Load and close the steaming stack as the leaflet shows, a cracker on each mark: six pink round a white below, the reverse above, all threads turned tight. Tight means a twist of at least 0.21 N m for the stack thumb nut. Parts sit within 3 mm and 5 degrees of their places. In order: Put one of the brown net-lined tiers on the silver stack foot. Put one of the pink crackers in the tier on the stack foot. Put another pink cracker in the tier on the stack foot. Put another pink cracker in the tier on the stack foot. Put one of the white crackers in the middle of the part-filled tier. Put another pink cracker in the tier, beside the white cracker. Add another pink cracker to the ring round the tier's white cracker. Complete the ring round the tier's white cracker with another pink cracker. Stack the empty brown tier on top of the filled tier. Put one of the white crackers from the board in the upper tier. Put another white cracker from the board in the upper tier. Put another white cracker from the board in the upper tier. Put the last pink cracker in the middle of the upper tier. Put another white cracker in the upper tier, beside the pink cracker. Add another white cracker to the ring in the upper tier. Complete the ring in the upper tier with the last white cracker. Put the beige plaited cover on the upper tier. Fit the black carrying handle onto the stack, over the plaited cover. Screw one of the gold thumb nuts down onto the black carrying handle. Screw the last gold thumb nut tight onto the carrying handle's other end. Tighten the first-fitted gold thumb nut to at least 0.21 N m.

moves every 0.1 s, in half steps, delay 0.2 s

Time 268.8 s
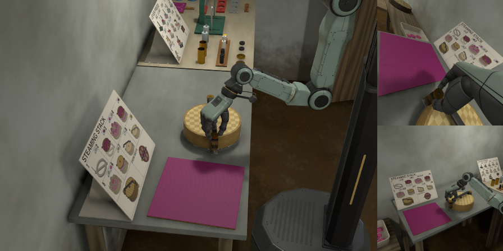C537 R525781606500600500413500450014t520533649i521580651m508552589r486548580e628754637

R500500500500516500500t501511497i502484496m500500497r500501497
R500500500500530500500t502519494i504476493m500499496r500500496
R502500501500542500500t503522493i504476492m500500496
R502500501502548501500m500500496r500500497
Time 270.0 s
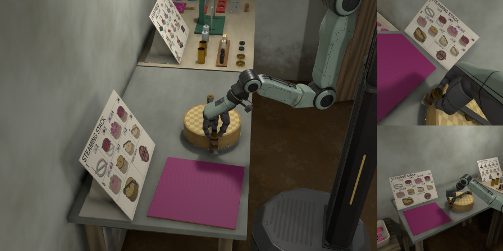C537 R525781607500600500400500499011t515535648i522578650m508552578r486550571e631755637

R500498497500530500500t511522494m500501499r500502498
R500498497500538500500
R501498496500540500500
R500500497501538498500t511522493i502479493
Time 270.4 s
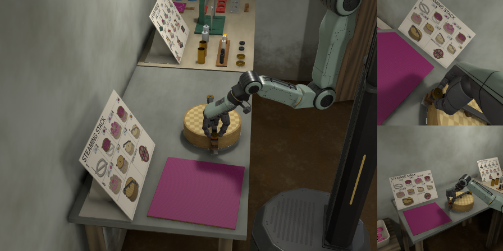C537 R525781607499600500401499514011t515535648i522577650m508554576r486552567e630755636

R501498498501534498500
R502498501500520500500
Rt513522493
hold
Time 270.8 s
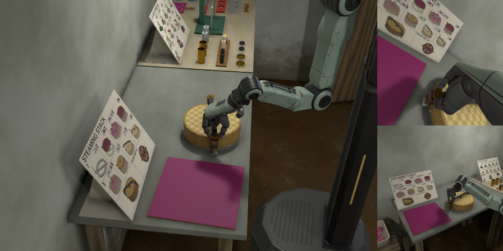C537 R525781606499600500408499538012t515535648i522577650m508554576r486552567e627754635

hold
R502498501501500498500t507511497i501489497
R502496501501498498500t499500500i500499500
Ri500501500
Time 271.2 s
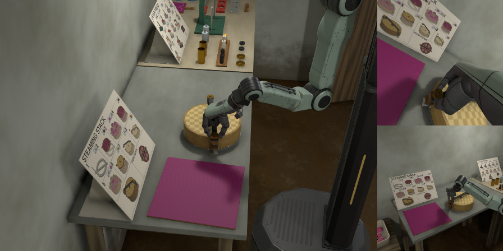C537 R525781606499600500408499538012t515535648i521577650m508554576r486552567e627754635

R502494501t500499500
R502476504498500499500i500500499
R500458510t501499500i500500499
R498460537500492500500t501495500i499504500m500500501r500500501
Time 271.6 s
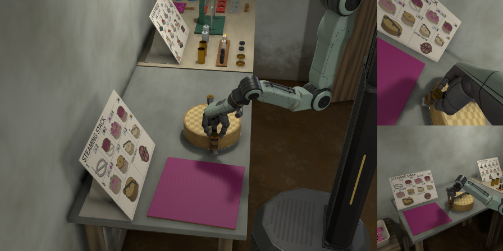C537 R525778607500600500407500537015t515533648i521580650m508554576r486552567e626754634

R497474570500486500500t502494500i498506500m500499506r500498505
R498488591500484500500t503495500m500498509r500496508
R497498598500484500500i499502500m500498509r500497508
R497504598502484501500t502499500m499500507r500499506
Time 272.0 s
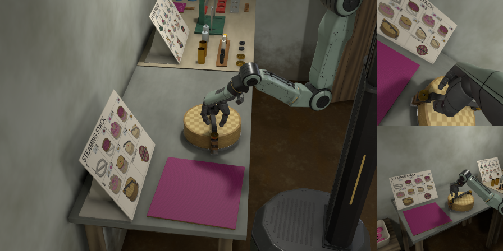C537 R525772620500600500404500529022t517528648i520584649m508553581r486550572e628754636

R497504596502484501500m500500503r500500505
R497504596502484501500m500500503
R495504594502486501500m500500502
R497504596502486501500
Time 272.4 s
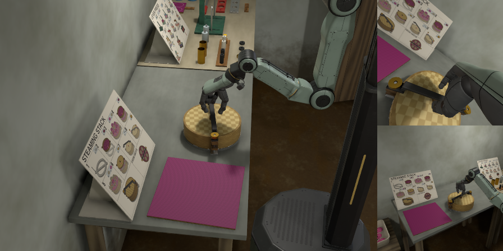C537 R524773639500600499402500518023t519527648i520586650m508552587r486549579e631755637

R496502597502484501500
R496504597501484498500
R495504594501484498500
R499508574503488500500
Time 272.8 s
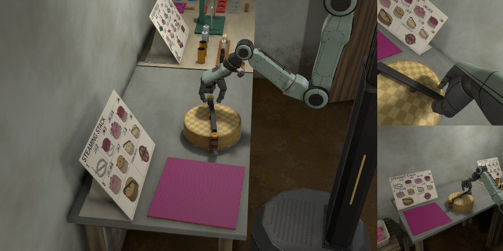C537 R523774663500600499400500504023t519527648i520586650m508552589r486549580e626754640

R501512550502492501500
R500508526
hold
R498500499501500498500
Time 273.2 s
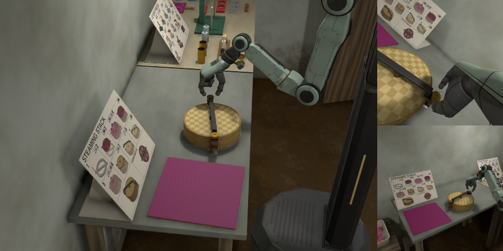C537 R523775675499600499400499497023t519527648i520586650m508552589r486549580e622754643

hold
hold
R501508498
R501518498
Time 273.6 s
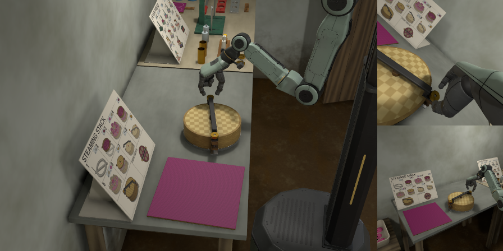C537 R523775675500600500400500497023t519527648i520586650m508552589r486549580e622754644

R500524500t501503500i500497500
R500522500t501504500i500496500m500501500
R500514500t501499500i500501500
Rt500500501i500499500
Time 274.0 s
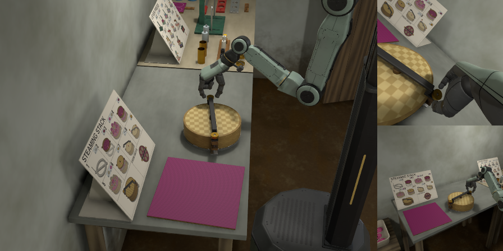C537 R523779675500600500400500497021t519528648i520584650m508552589r486549580e623754643

Rt500506500i501493499m500500499r500500499
Rt500499500i499500500m500500501r500500501
R498500499t500499500i500501500
R500500490t500498500r500500501
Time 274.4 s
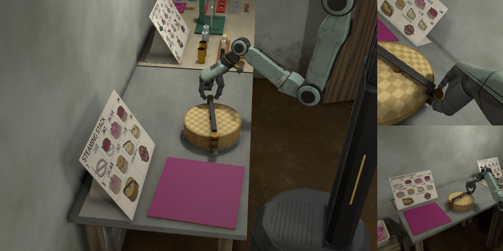C537 R523781675500600500400500497016t520532648i520580650m508553588r486549579e624754643

R501500480
R511500483
R522500495
R514500511
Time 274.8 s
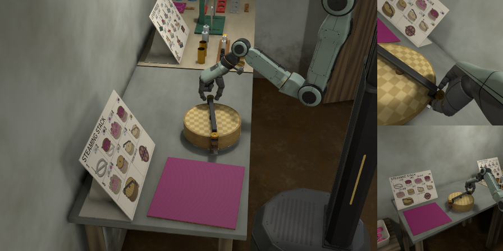C537 R524781672500600500400500497019t519529648i520583650m508553590r486549580e625754641

R500500528
R502500538i499495500
R512500536i500494499
R489500522i500492499
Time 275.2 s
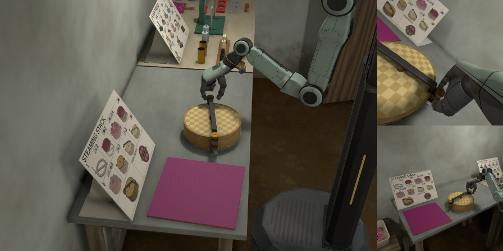C537 R525780676500600500400500497022t519530648i520588651m508553590r486549580e625754642

R449500505i501493499
R456500487i500497500
R493500477i500501500
R508500468i500502500
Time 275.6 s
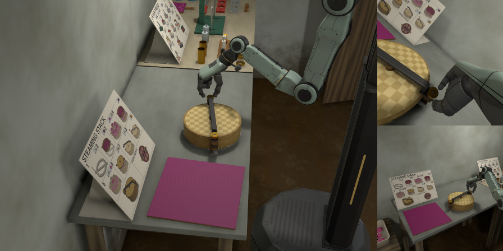C537 R520780678500600500400500497018t519529648i520580650m508553590r486549580e621754645

R503500461t505503500
R517500470t507504500
R536500488t509507500
R528500510t503504500
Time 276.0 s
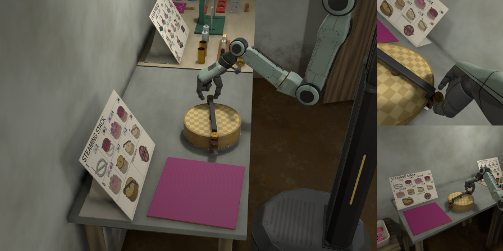C537 R522781672500600500400500497021t518527649i520582650m508553590r486549580e624754642

R508500528t499500500
R505500535
R514500537i499495500
R501502527i499493499
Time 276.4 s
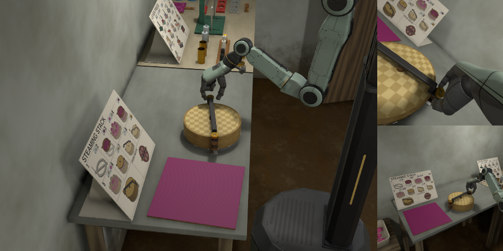C537 R525780675500600500400500496021t520530649i520588650m508553590r486549580e625754642

R480500509i500493499
R477498499i500495499
R488500498i500499500
R497502497i500501500
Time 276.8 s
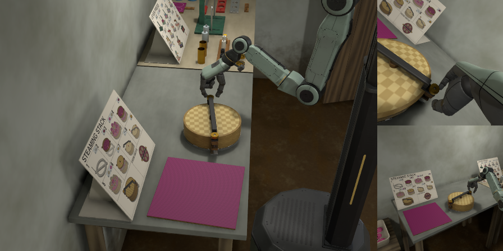C537 R524780679500600500400500497018t520530649i520582650m508553590r486549580e623754644

Ri500502500
hold
hold
R500500497500492500500t500498500i500502500
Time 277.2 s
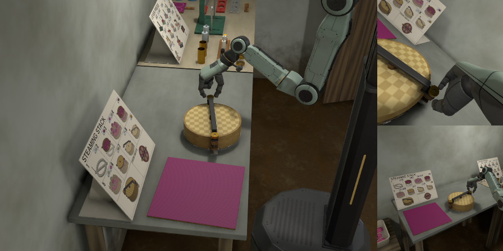C537 R523781679500600500400500497019t520530649i520582650m508553590r486549580e622754644

R501500496500480500500
R501498493500468500500t500498500
R500498490500460500500i499501500
R500500487500458500500
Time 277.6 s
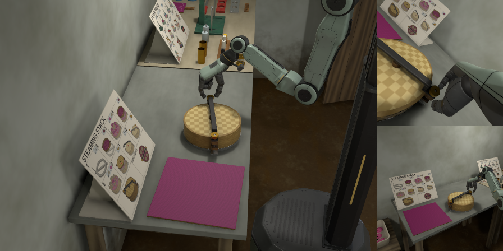C537 R523781678500600500401500483021t520528649i520584650m508553590r486549580e620753645

R500500487500458500500t500502500i499500500
R500500490498468499500t500505500i500496500
R501498493498478499500
Rt500504500
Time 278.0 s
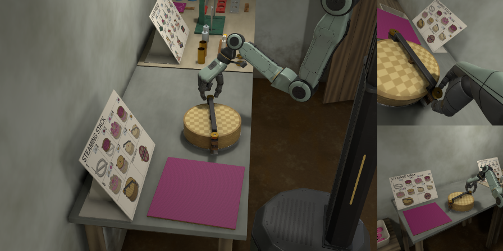C537 R523780675500600501410500457021t520529649i520584650m508553590r486549580e616753648

Rt500504500i501496500
Rt500499500
R500500500500502500500t500503499r500500499
R500502500500514500500t501512497i501490497m500500497r500500497
R500502500500530500500t501520494i502482494m500499496r500500496
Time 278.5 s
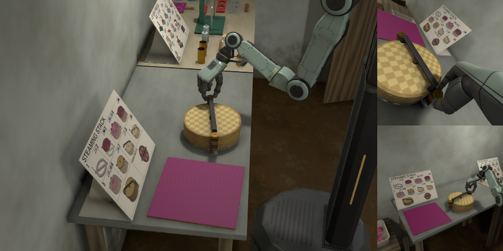C537 R523780675500600500413500451015t520533649i521580650m508553590r486549580e614752650

R500500500500542500500t502522494i503480494r500500496
R500500500500548500500t503522494m500500496r500500497
R500498500502548501500t505521494m500500496r500500497
R502498501502544501500t506521494m500500496r500500497
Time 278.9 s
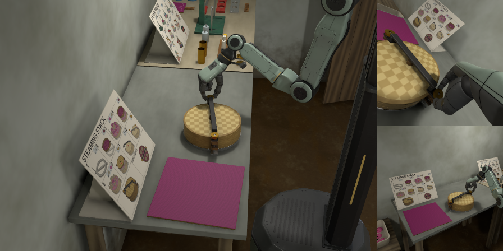C537 R523781674500600500405500469011t517535648i521578649m508552586r486549576e618753647

R500500503502526501500t507521494m500500496r500501497
Ri502481494m500500496r500501497
R502500501500502500500
Rm500500497r500501497
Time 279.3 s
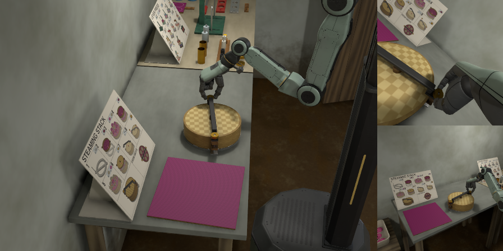C537 R523781675500600500400500498011t517535648i522578649m508552581r486549572e624754642

hold
R500500500500502500500t506521493m500501498r500501498
R500500500500514500500
R500500500500530500500
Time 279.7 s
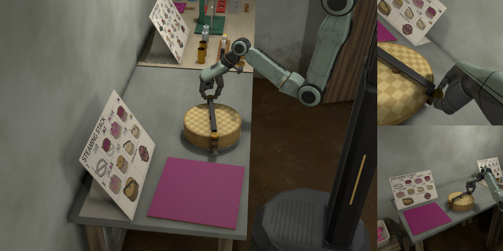C537 R523780675500600500400500499011t518535648i521578649m508552577r486550569e624754642

R500500500500538500500
R500498500500540500500
R500498500500536500500t507521494m500501499r500501499
R500500500502532501500
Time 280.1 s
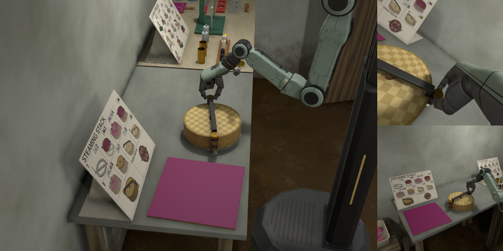C537 R523781675500600500402500518011t518535648i521578649m508553576r486551568e626754641

R500498500502520501500
hold
hold
R499498502500496500500t506516496i501486496
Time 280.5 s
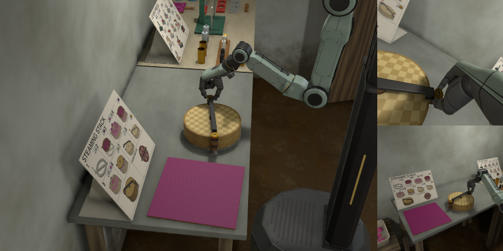C537 R523780674499600500408499539012t518535648i521578649m508554576r486552567e628754639

R500496500500494500500t502506499i500495499
Rt500500499i500501500
R500498500500498500500t500499500
R500498500500490500500i500501500
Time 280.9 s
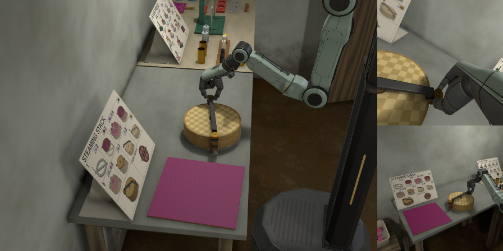C537 R523780675500600500407500537013t518534648i520578650m508554575r486552567e628754639

R500500500500478500500
R500500500501462498500t500498500i500503500
R500502500500450497500t500497500i500504500
R499502502498444499500t500496500
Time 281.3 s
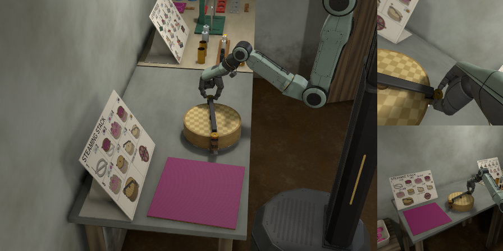C537 R523780674500600500403500525016t518532648i520580650m508554575r486552567e627754640

R499500502499444502500i500501500m500499503r500499502
R502500501500444500500t501498500m500498508r500497507
R502500501498448499500t501502500i499500500m500499513r500497512
R500502500498460499500t501505500i500496500
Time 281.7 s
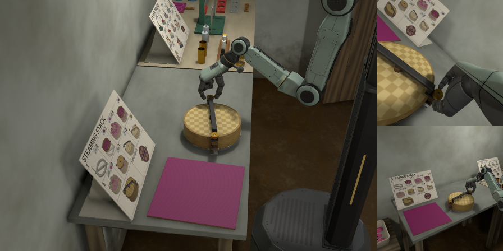C537 R523780675500600500401500489021t518529648i520584650m508554576r486552568e622754643

R500502500498472499500
Rt500504500i500496500
R500500500500496500500t500503500i500496500
Rt500503500i500501500
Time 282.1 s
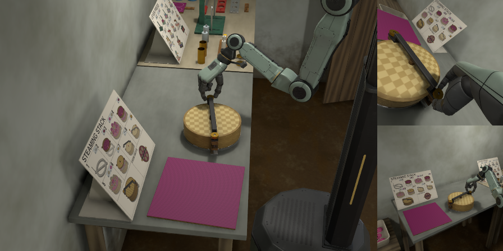C537 R523781675500600500409500458016t519532648i520581650m508553589r486548579e616753648

R500500500500504500500i501496499
R500500500500516500500t501512497i502488497m500500497r500500497
R500500500500530500500t502519494i503479494m500500496
R501500498500542500500t502521493i503479493r500500496
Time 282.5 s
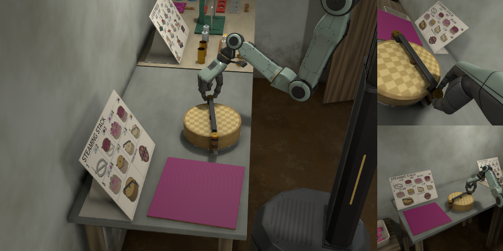C537 R523780675500600500410500457014t519534649i521580650m508553589r486549579e616753648

R501498498500548500500t503522493i503479493m500500496r500500497
R500498500500548500500t506521494m500500496r500500497
R500498503502544501500t508521494m500500496r500500497
R500498503502528501500m500500496r500501497
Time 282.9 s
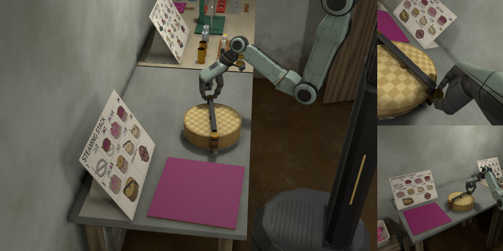C537 R523781674501600500401500489011t515535648i521578649m508553584r486549575e623754643

hold
Rt509522494m500500497r500501497
Ri502480494m500500497r500501497
R502498501500502500500
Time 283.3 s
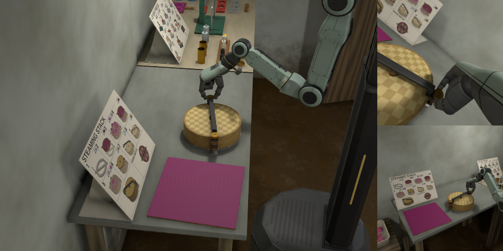C537 R523781674500600500400500506011t515535648i521577649m509553579r486549571e625754642

R502498501500516500500t509522493m500501498r500501498
R500500503500530500500
R499500502500538500500
R500498500500540500500
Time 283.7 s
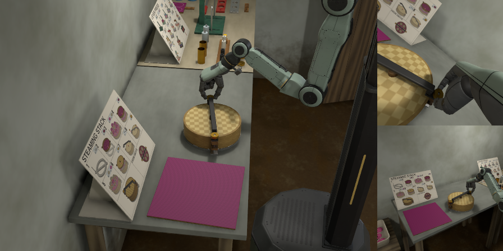C537 R523781674500600500401500511011t517535648i521578650m509553576r486551568e626754641

R500498500500538500500
R500500500502532501500
R500498500502520501500
Rt511523493i503481494r500501500
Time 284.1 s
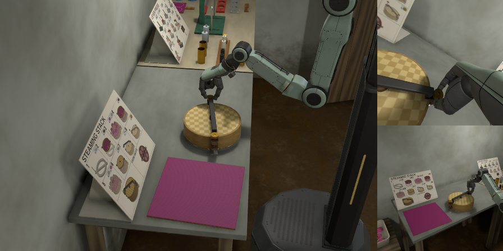C537 R523781675500600499407500538012t516535648i521577650m509554576r486551568e628754640

hold
hold
hold
R500498500501500498500t509517496i501486496
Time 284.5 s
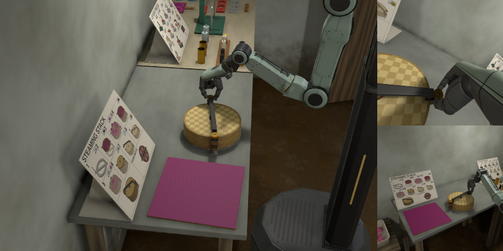C537 R523781675499600500411499545012t516535648i521577650m509554576r486552567e628754639

R500496500501496498500t503506499i500495499
Rt500499500i500501500
R500498500500498500500
R500498500500490500500
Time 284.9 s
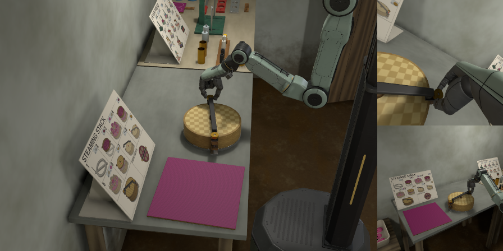C537 R523780675500600501410500543013t516534648i521578650m509554576r486552567e628754639

R500498500498480499500t501500500i500501500
R500500500498466499500t500498500i499503500
R500502500500452500500t501494500i499506500m500499504r500498503
R502502501500446500500t502494500i499504500m500499507r500497507
